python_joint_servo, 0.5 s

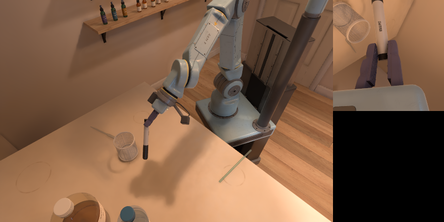R joints -1 6 34 113 134 -23 -58, 518 253 231, 74 24 -63, 33 68 65, 16. Torso joints 415. Base. Camera 556 674 718, -16 -67 -72, -95 30 -6
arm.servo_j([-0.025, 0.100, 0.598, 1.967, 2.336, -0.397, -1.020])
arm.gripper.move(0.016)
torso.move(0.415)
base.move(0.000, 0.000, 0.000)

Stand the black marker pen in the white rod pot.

arm.servo_j([0.149, 0.121, 0.720, 1.891, 2.488, -0.512, -1.866])
arm.gripper.move(0.010)
